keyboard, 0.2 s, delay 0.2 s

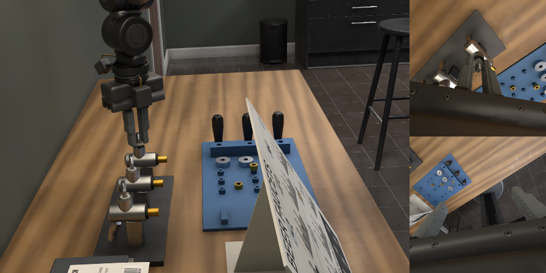R 98 41 1326, 0 100 0, 36 0 93, 110. L -152 429 991, 0 100 0, 82 0 57, 15. Camera 552, -2 40 92, 100 5 0

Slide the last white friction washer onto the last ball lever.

L> x6
